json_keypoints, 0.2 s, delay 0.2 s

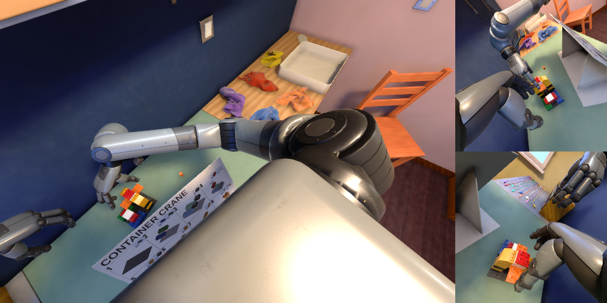R 479 119 157, -3 1 -100, -24 97 1, 85, tips 16 -8 123, 29 104 124, 6 81 123, -13 41 67. L 424 276 249, -2 -2 -100, -38 92 -1, 50, tips 17 -13 124, 27 -80 124, 6 -80 125, -13 -40 67. Base. Camera 101 -44 737, 38 -34 -86, -66 -75 0
{"right": {"points": [483.3, 118.4, 277.0, 492.0, 68.3, 156.3, 467.0, 170.0, 157.7], "thumb": [16.3, -8.4, 123.1], "index": [28.9, 104.1, 124.2], "middle": [5.6, 81.4, 123.1], "ring": [-13.1, 40.6, 66.6]}, "left": {"points": [426.6, 278.6, 369.2, 410.4, 308.8, 248.9, 437.2, 243.7, 249.5], "thumb": [16.7, -12.9, 123.8], "index": [26.5, -79.7, 124.4], "middle": [5.6, -79.9, 124.6], "ring": [-13.1, -40.4, 66.6]}, "base": [0.0, 0.0, 0.000]}

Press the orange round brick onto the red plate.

{"right": {"points": [483.2, 118.4, 276.9, 493.2, 62.8, 156.2, 465.6, 175.5, 157.7], "thumb": [16.5, -12.6, 121.9], "index": [28.7, 106.5, 123.6], "middle": [5.6, 106.0, 124.7], "ring": [-13.2, 40.6, 67.0]}, "left": {"points": [426.5, 278.6, 369.1, 410.3, 308.9, 248.8, 437.2, 243.7, 249.5], "thumb": [16.6, -12.8, 123.0], "index": [26.6, -79.9, 124.4], "middle": [5.6, -79.9, 124.9], "ring": [-13.2, -40.4, 66.2]}}
